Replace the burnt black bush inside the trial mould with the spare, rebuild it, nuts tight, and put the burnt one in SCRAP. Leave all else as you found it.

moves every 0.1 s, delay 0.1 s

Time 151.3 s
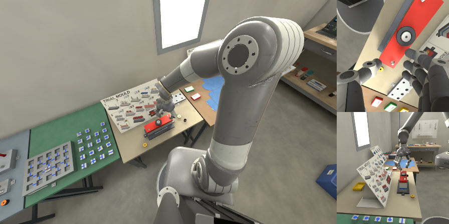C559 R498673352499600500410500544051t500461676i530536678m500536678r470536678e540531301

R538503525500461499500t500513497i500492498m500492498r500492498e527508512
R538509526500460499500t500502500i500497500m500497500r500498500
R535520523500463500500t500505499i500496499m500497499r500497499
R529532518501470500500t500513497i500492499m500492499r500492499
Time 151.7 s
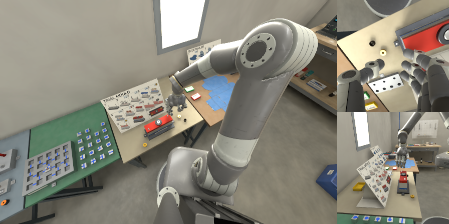C559 R515676364500600500401500486041t500467675i530532678m500531678r470531677e553534307

R520541513501479500500t500502500i500499500m500499500r500499500
R511544508501488499500t500497502i500502501m500502501r500502501
R505539504501494499500
R502528501501497500500
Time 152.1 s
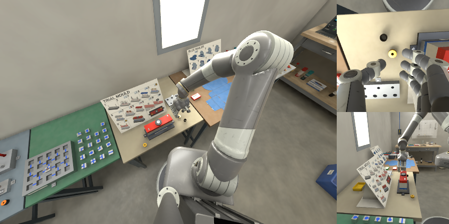C559 R523694369500600500409500458037t500470675i530530678m500530678r470530678e560545320

R500517499
Rt500499500
hold
hold
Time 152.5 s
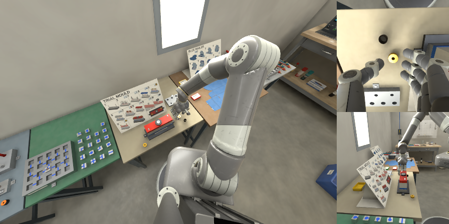C559 R523701369499600500410500457042t500467676i530531678m500531678r470531678e559550326

hold
R500493500
R500484500
R500475499
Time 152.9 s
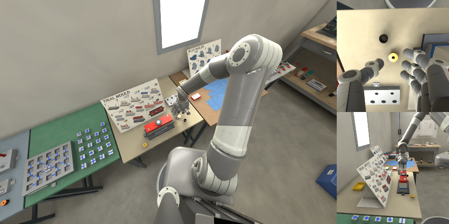C559 R524698369500600501410500457042t500467676i530531678m500531678r470531678e559549325

R500471500
R499480500499496500500
R499491500499491499500
R499500501500489499500
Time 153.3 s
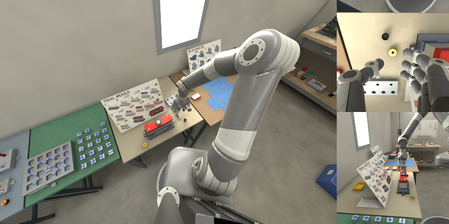C559 R523689369500600500412500453042t500467676i530531678m500531678r470531678e561543319

R499506501500489500500
R499517500
R500527500500498500500
R500526500
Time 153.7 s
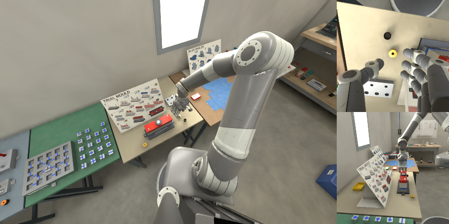C559 R523694369500600500418500442042t500467676i530531678m500531678r470531678e561546321

R500519500
R500509500
R500502500
hold
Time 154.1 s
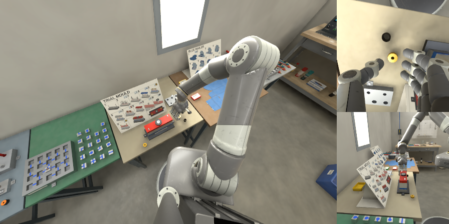C559 R523701369500600500418500442042t500467676i530531678m500531678r470531678e560551326

hold
R501508500
R501516500
R500519500
R501516499
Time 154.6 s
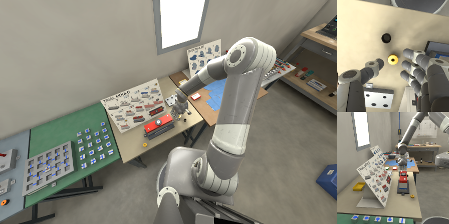C559 R523704369500600500418500442042t500467676i530531678m500531678r470531678e559553329

R500509499
R500503500
hold
Rt500505500i500495500m500496500r500496500
